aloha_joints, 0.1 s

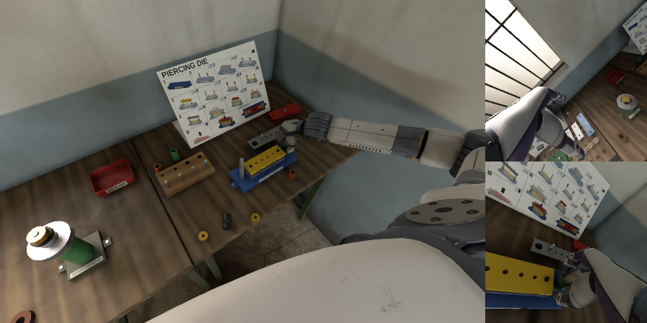R joints 31 71 -55 108 31 -49 62, 525 -387 927, 6 0 -100, 98 -16 6, 43, tips 15 17 125, 24 75 125, 6 76 125, -10 40 63, -21 38 57. L joints -1 87 58 103 92 -110 11, 357 514 1380, 0 0 -100, -100 0 0, 96, tips 15 12 123, 21 -106 124, 4 -106 125, -13 -107 122, -28 -104 102. Torso joints 810. Base. Head -24 53. Camera 117 -30 1512, 55 -24 -80, -41 -91 0
[-0.013, 1.513, 1.008, 1.795, 1.604, -1.920, 0.185, 1.00, 0.015, 0.012, 0.123, 0.021, -0.106, 0.124, 0.004, -0.106, 0.125, -0.013, -0.107, 0.122, -0.028, -0.104, 0.102, 0.532, 1.239, -0.951, 1.882, 0.534, -0.855, 1.078, 0.45, 0.015, 0.017, 0.125, 0.024, 0.075, 0.125, 0.006, 0.076, 0.125, -0.010, 0.040, 0.063, -0.021, 0.038, 0.057, 0.810, 0.000, 0.000, 0.000, -0.420, 0.929]

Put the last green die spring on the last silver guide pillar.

[-0.013, 1.513, 1.008, 1.795, 1.604, -1.920, 0.186, 1.00, 0.015, 0.012, 0.123, 0.021, -0.106, 0.124, 0.004, -0.106, 0.125, -0.013, -0.107, 0.122, -0.028, -0.104, 0.102, 0.534, 1.240, -0.951, 1.884, 0.537, -0.856, 1.077, 0.45, 0.015, 0.018, 0.124, 0.024, 0.075, 0.125, 0.006, 0.076, 0.125, -0.010, 0.040, 0.065, -0.021, 0.039, 0.058, 0.810, 0.000, 0.000, 0.000, -0.420, 0.930]
